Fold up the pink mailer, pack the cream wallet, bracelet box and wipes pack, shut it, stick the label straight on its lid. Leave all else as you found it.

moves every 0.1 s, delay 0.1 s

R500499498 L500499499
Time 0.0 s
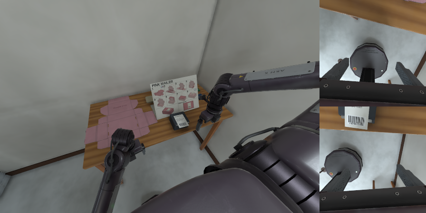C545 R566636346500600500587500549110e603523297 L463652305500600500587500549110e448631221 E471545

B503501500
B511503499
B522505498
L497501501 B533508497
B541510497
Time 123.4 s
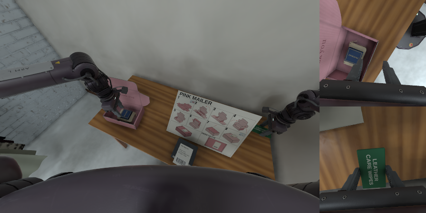C555 R652656314499600497548503587059e628556253 L444630331514599499500499400046e382544282 E500555

hold
hold
hold
B500501500
B495507497
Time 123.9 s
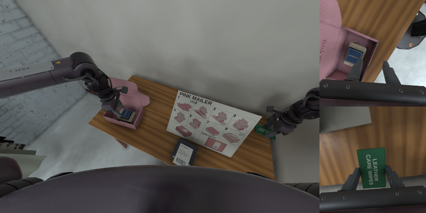C555 R650651310498600495548505587059e629555248 L444631331514599499500499400046e382544282 E500555

B487518491
B478530485
B472540481
B469545479
B469544479
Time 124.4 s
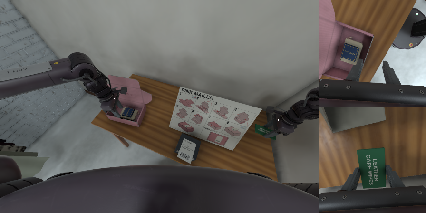C555 R649652309498600495548505587059e627555246 L443630330514599499500499400046e379545280 E500555

B472539481
B478530485
B487519490
B496508496
B501507497
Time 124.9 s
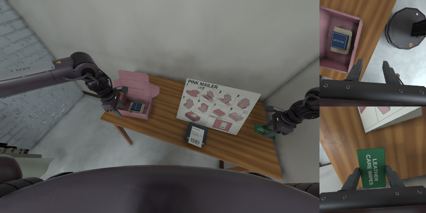C555 R651651311499600495548505587059e630556251 L445631332514599499500499400046e384545284 E500555

B502515494
B503528490
B504540486
B504549483
B504556481
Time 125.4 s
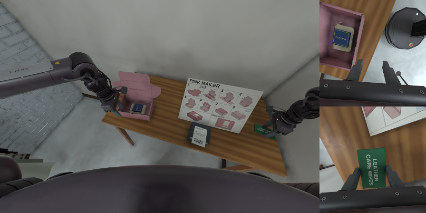C555 R649652310498600495548505587059e626555248 L443630331513599499500499400046e379545282 E500555

B505560479
B507562477
B507563477
B507562477
B506558479
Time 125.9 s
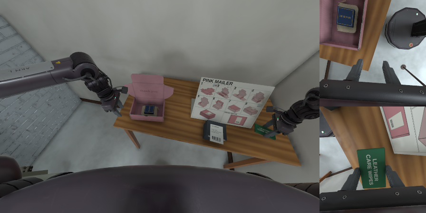C555 R650652311498600495548505587059e628555249 L444630331514599499500499400046e382544283 E500555

B505552481
B504545484
B503536487
B502525491
B502514494
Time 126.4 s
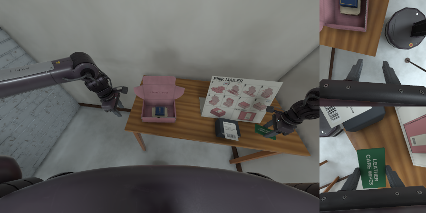C555 R651651310499600495548505587059e630555249 L445631331514599499500499400046e383545282 E500555

hold
hold
hold
hold
hold
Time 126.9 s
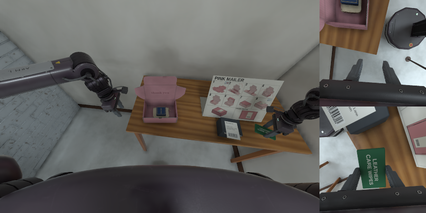C555 R650652310498600495548505587059e628555248 L444630331514599499500499400046e381544282 E500555

hold
hold
hold
hold
hold
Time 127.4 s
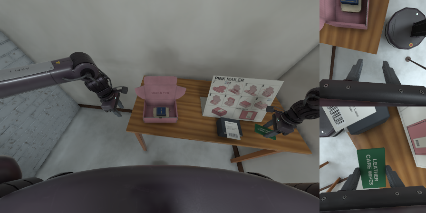C555 R651651310498600495548505587059e629555249 L444631331514599499500499400046e382544282 E500555

R476498506500498500500 L505497517
R454498513501497500500 L510494535
R446498516501496500500 L513493543
R447499516500496500500 L514493543e531492528
R447498516500496500500 L514492541e535485526
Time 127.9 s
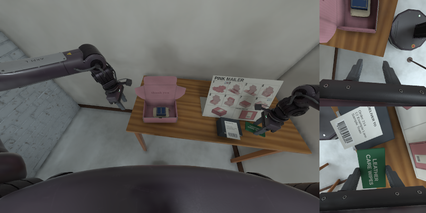C555 R635651315499600496545504589059e629555250 L448629344514599499500499400046e390543291 E500555

R448498515500496500500 L513491540e536488524
R448498515501496500500 L513491540502500500500e538494523
R447499515501495500500 L513493540
R447499516500495500500 L512493541
R448499517500496501500e487499534 L511494539
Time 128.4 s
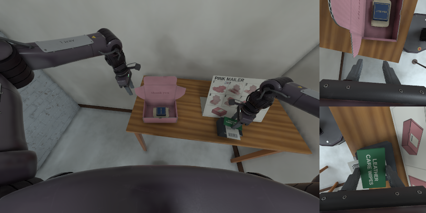C555 R606651324500600497537503593059e626556260 L456624367514599500500500400046e410538304 E500555

R448500517501495501500 L507495524
R448499516501495500500
R447498515501495500500
R447498515501495500500
R448500516501495500500
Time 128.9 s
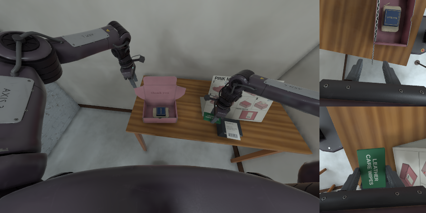C555 R577651334499600497529503596059e617557278 L460623378514599500500500400046e422539308 E500555

R448501517500495500500e467498537 L500500499
R448500517500494500500e461493539
R448499517501494500500e459490535
R448500516501495500500e456493532
R449499516501495500500e455499527
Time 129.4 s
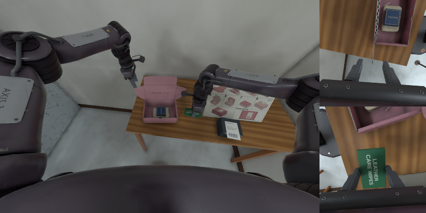C555 R549652343500600498518502598059e599555298 L460623378514599500500500400046e423539308 E500555

R448500516501494501500e454502523
R448502516501494501500
R449503516501494500500
R449504516501493500500
R453509515501494500500
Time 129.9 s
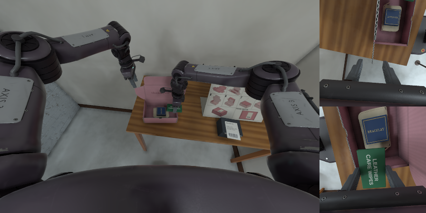C555 R520653353500600499508501600059e574556310 L460623378514599500500500400046e423539308 E500555

R459516512501495500500
R476526507
R492533501501499500500
R501528499
R503518499501500501512
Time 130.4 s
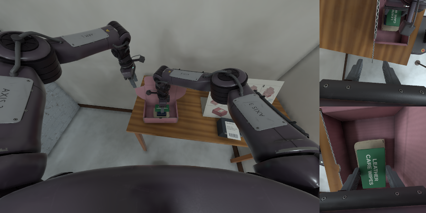C555 R503665359501600499500501600059e552565311 L460623378514599500500500400046e424539308 E500555

R502508499
hold
hold
hold
hold
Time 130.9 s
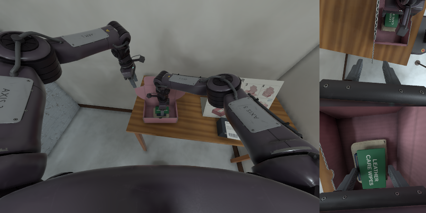C555 R503670359500600500500500600071e550568311 L460623378514599500500500400046e423539308 E500555

hold
hold
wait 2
R503499497 L501499498
hold
hold
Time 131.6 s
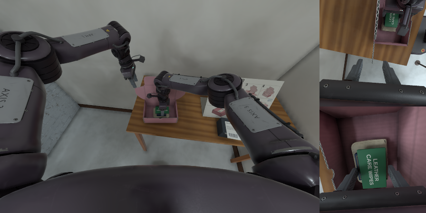C555 R503670359500600500500500600071e551568311 L460623378514599500500500400046e424539308 E500555

L501499497
hold
R501498498
R501484498 L501499498
R502466498500500500475
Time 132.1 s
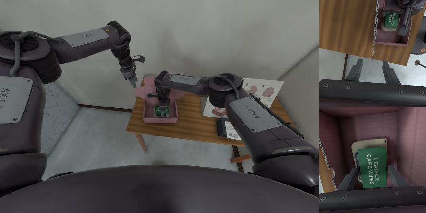C555 R503669358500600500500500600071e551568311 L460623378514599500500500400046e423539308 E500555

R510457495e518473503
R520457490500500501500
R530459487500500502500e541472497
R535461486500500502500e541470493
R538461489499500502500e539468489
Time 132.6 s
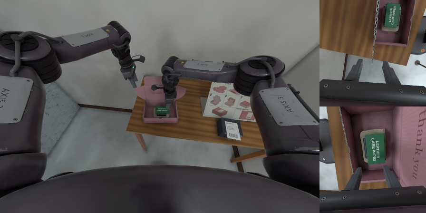C555 R513647355498600501500499600045e567554311 L460623378514599500500500400046e423539308 E500555

R538461493499500502500e535468486
R537461500499500503500e530473485
R536462508499500504500
R531470522500500504500
R524479537500500505500
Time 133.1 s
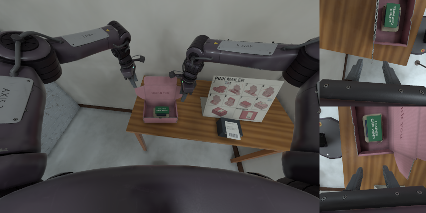C555 R533626356492600500500500600046e587538303 L460623378514599500500500400046e423539309 E500555

R515491547499500504500
R507500549499500503500e455505519
R501502533e462504514
R499499512502500500500
R500499499
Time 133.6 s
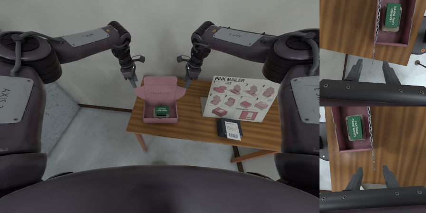C555 R539623377486599499500501600046e576538307 L460623377514599500500500400046e424539307 E500555

hold
R500500497500500500497 L501499497500500500497
R498508498500500500497 L501507498500500500497
R497517498 L502516498
R496520498 L502520497
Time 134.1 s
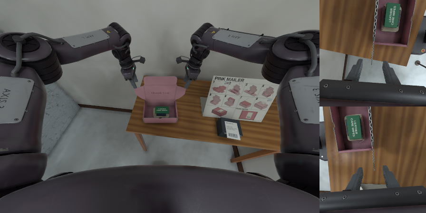C555 R538625377486599500500500600046e575538308 L461625377514599500500500400046e423540309 E500555

R497520497500500500497 L503520496
R497520496500500500497 L503519495500500500497
R497519497 L503518496
R498512497500500500497 L502512497500499500497
R499504498 L500504498
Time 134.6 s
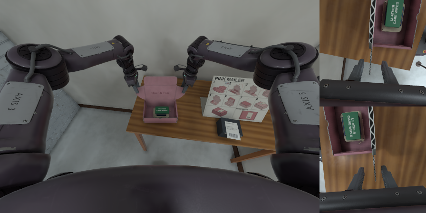C555 R537636377486599500500500600036e574545309 L462636376514599500500500400037e423546309 E500555

R500499498500500500497 L500500498500500500497
hold
R500499498500499500497 L500499497501500500497
hold
R500499498500500500497 L499499498500500500497
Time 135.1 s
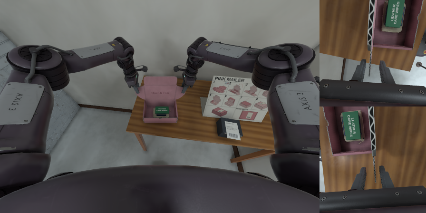C555 R537637377486599499499500600030e574545309 L462636376514599500501500400031e423546309 E500555

hold
R500499498501500500497 L500499498500500500497
hold
R500499498500500500497 L500499498500500500497
hold
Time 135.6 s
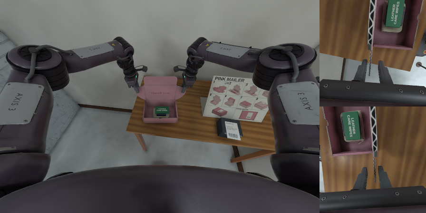C555 R536637377486599500499500600021e574545309 L462636376514599500501500400022e423546309 E500555

R500500498500500500497 L500500498500500500497
hold
R500499497500500500497 L500499498500500500497
hold
R501499498500500500497 L500499498500500500497
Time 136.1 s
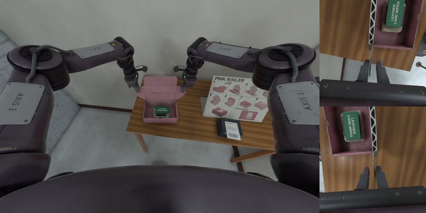C555 R536637377486599500499500600015e574545309 L462636376514599500501500400016e423546309 E500555

hold
R500500498500500500497 L500500498500500500497
hold
R500499498500500500497 L500499498500500500497
hold
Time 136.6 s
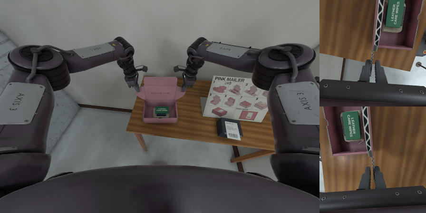C555 R537637377486599500499500600003e574545309 L462637376514599500501500400004e424546309 E500555

R500499498500500500497 L499499497500500500497
hold
hold
R500499497500500500506 L500499498
hold
L500499498500500500506
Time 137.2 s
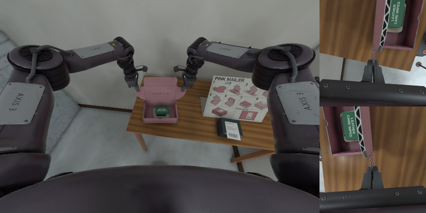C555 R537637377486599500499500600002e574545309 L462636376514599500501500400002e423546309 E500555

hold
R500499498500501500500
R500499494502507500500 L500499494501493500500
R500499490503515500500 L500499490503485500500
R499499487504519500500 L501499487504481499500
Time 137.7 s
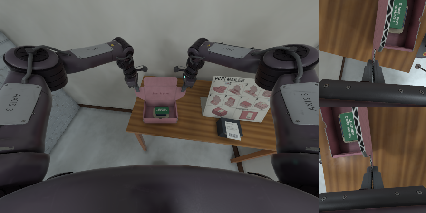C555 R537637375486599502507499600002e576545308 L462636375514599502508501400002e422546308 E500555

R499499487504519501500 L501500487504481499500
R498500488503519502500 L502500488503481499500e485502494
R497501489503520502500e511502495 L502501489503480498500
R497501490503520502500e511504495 L503501489503480498500
R497501490504520502500e511507495 L504501489504480498500
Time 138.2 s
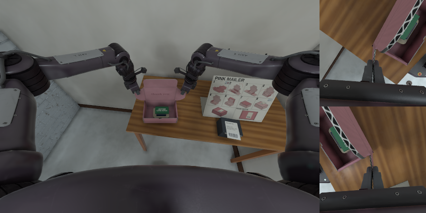C555 R535637370488598514543492590002e588546304 L463637370512598515544508411002e409547304 E500555

R496501489504519502500e508506496 L504501489504481497500
R496501489503519503500e506506497 L505501490503481497500
R495502490503520503500e504506498 L505501491503481497500
R494502491504519503500 L505502491504481497500
R494502491504519504500 L506502491504480496500
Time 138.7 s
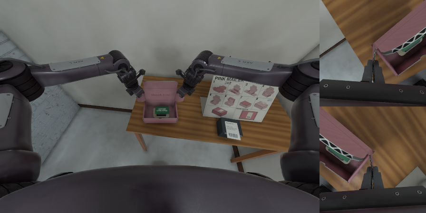C555 R533638365491596526573489567002e594549301 L465638365509596526574511433002e404550302 E500555

R494502492503519504500 L507502491503480496500
R494502493503519504500 L507502492503481496500
R493502493504519504500 L507502493504482496500
R493502493504519504500 L507502493504482496500
R493502493503519505500 L507502493503481495500
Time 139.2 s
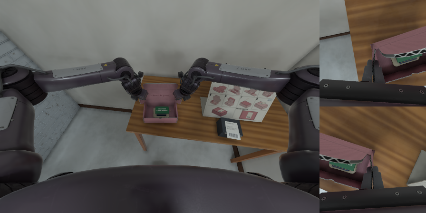C555 R530639362495593535593492535002e595553301 L469639361504593535594509466002e403554301 E500555

R493502494503518505500e494505504 L507502494503481495500e508506504
R493502495504518505500e492504504 L507502495504482495500e508505504
R492502495504519506500 L507502495504482494500e508506503
R492502495504518506500 L507502496504482494500e508507504
R495505493508511504500 L505505493508488496500e503509501
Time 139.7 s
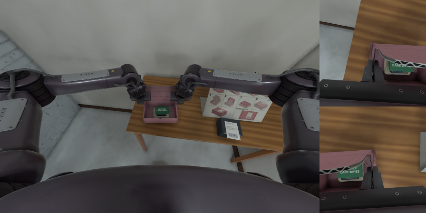C555 R526641359500590543600500499002e593557302 L473641359499590543600500502002e406558303 E500555

R498509490513503501500 L502509490513496498500e496509496
R500511488515500500500 L501511488515501500500
R500512488515499500500 L500512487516502500500e491515491
R500513489516499500500 L500513488516502500500e489519489
R499513490516499500500e508513493 L501514490516501501500
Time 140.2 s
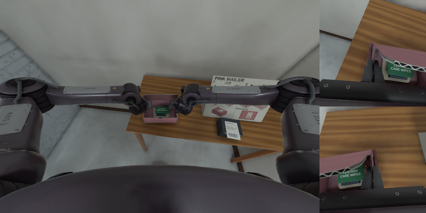C555 R525646355501576565600504494002e595562301 L474646354499576565600496507002e403563301 E500555

R499514491515499500500 L501514490515501501500
R499514491515499499500 L501514491515501500500
R499513493514499499500 L501513493514501501500
R499512495512498499500e463487520 L500512495512501501500
R499509497510498499500e470499514 L499510497510501501500
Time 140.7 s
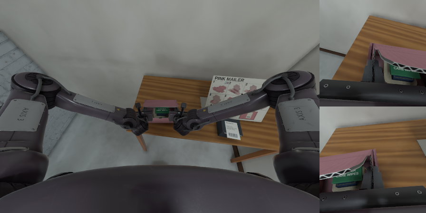C555 R526654350501554584600505496002e590560304 L474653350498554584600495505002e409562304 E500555

R500505498506499499500e484504506 L499505498506501501500
L500501499
hold
hold
hold
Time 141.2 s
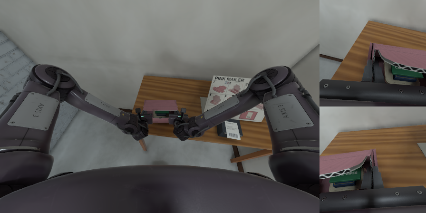C555 R526656350500547588600504497002e582559308 L473655350498547588600496504002e419559309 E500555

hold
R499500500
hold
hold
R499500500500500500520
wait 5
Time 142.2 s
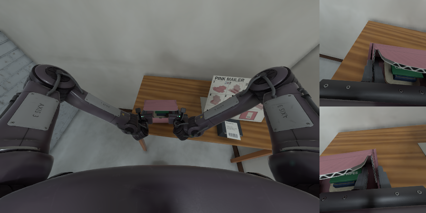C555 R525656350500547588600504497022e582560308 L473655350498547588600496504002e419559309 E500555

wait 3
Re506508498
Re509512496
Re511515494
R500500499e510516493
Re509517493
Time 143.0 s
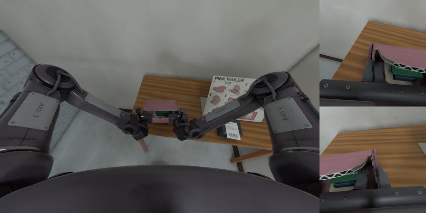C555 R525656350500547588600504497022e585564306 L473655350498547588600496504002e419559309 E500555

R500499499e510518491
Re511520490
Re510522489
Re511522487
Re511523485
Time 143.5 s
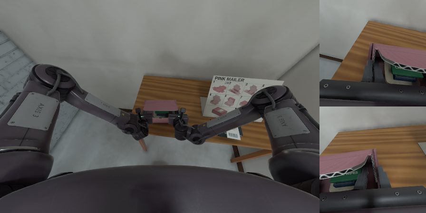C555 R525656350501548588600504497022e590573301 L473655350498547588600496504002e419559309 E500555

Re511524483
Re511525481
Re510525479
Re509525478
Re508524477
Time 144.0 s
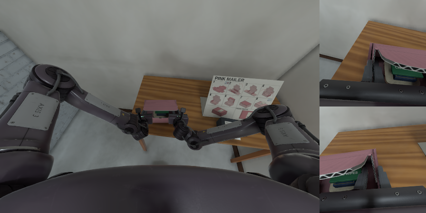C555 R525656350500548588600504497022e595586292 L473655350498547588600496504002e419559309 E500555

Re506524476
Re505523475
Re503522475
Re501522474
Re499521474
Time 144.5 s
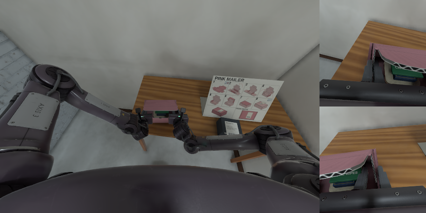C555 R526656350501548588600504497022e599599279 L473655350498547588600496504002e419559309 E500555

Re498520473
Re496520473
Re494520472
Re492519471
Re489518471
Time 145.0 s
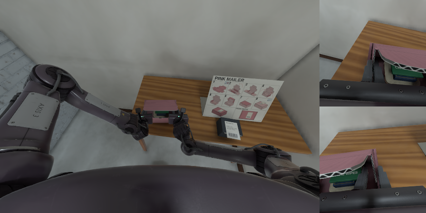C555 R525656350500547588600504497022e597610264 L473655350498547588600496504002e419559309 E500555

R500496494e492512477
R500493486
R500490482
R500490481
R505491485498496497500
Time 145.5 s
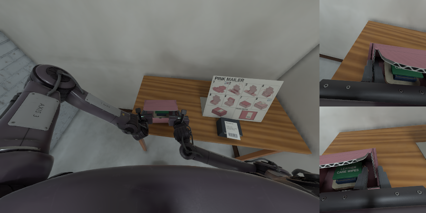C555 R526654346500547588600504498022e595615253 L473656350498547588600496504002e419559309 E500555

R513493491495490493500
R519494494494486491500
R520494494493484491500
R517488495494483492500
R513480497495482493497
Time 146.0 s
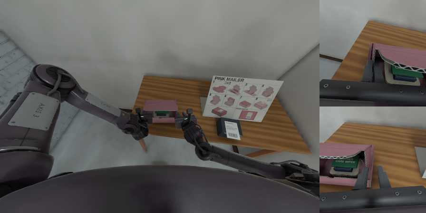C555 R533650341490555583598492517022e611602250 L473656350498547588600496504002e419559309 E500555

R511474499496482493497
R510473500496482492500
R506474500496479490500
R500476501495477488497
R496478502494475485500
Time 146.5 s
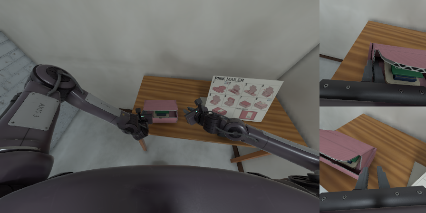C555 R538637340472564571584480551019e624579250 L473656350498547588600496504002e419559309 E500555

R494478502493474482497
R490482500492474479500e480511549
R484487499491474475497e467513566
R481490499490475475500e458502573
R483492499492482479497e469476561
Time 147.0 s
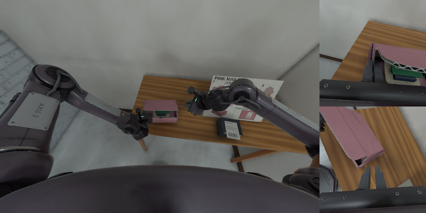C555 R535627341471584546540467585010e617580270 L473655350498547588600496504002e418559309 E500555

R488495499494489484500e479456546
R492496499495493487497e480453536
R492496498495494488500e477453531
R492495499496493488500e473456527
R492495499496493488500e471461523
